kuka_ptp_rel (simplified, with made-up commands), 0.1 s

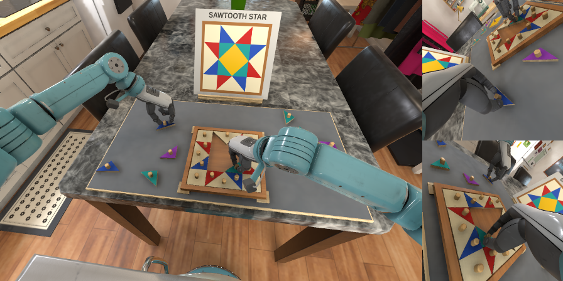R joints 51 30 -67 121 31 -76 41, 412 -29 955, 2 2 -100, 79 61 3, 1, tips 16 35 124, 16 58 125, 7 45 65. L joints 66 38 -61 64 97 -69 -60, 560 228 948, 0 0 -100, -26 97 0, 9, tips 15 -30 124, 15 -64 126, 6 -43 74. Torso joints 368. Base. Camera 123 10 1418, 62 8 -78, 13 -99 0

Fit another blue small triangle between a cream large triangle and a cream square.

R: GRIP(2.6)
R: SET_thumb({thumb_x 0.1, thumb_y -1.2, thumb_z 0.1})
R: SET_index({index_x 0.1, index_y 1.3, index_z 0.1})
L: GRIP(2.2)
L: SET_index({index_x 0.1, index_y 1.4, index_z 0.1})
